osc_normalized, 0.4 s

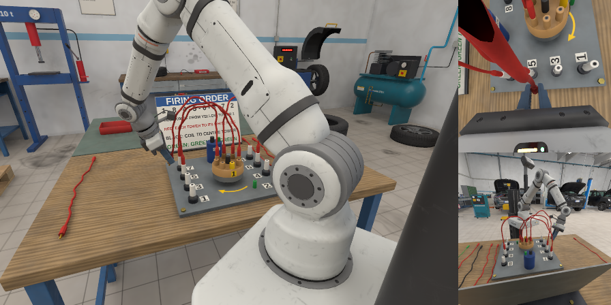R 592 -123 118, -11 -45 -89, -84 52 -16, 13. Base. Camera -31 344 475, 56 -72 -40, -79 -61 0

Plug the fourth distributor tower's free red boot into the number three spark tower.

[-0.270, -0.007, 0.109, -0.186, 0.243, 0.316, 1.00, 0.000, 0.000, 0.000]
